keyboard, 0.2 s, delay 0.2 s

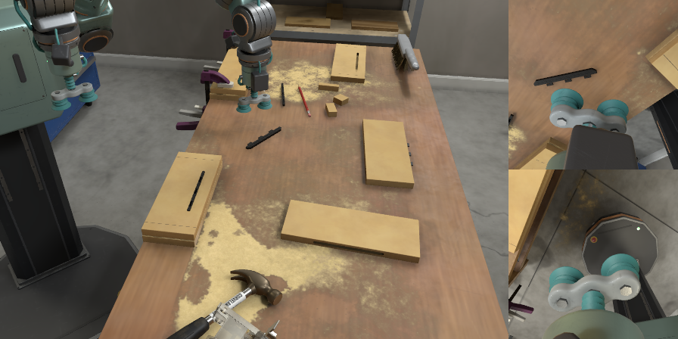R -313 407 734, 0 100 0, -80 0 -59, 40. L 1 518 908, 1 100 -3, -95 0 -31, 40. Camera 642, 0 60 80, 100 0 0

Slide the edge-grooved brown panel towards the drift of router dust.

L> d22 f10 s43 e6
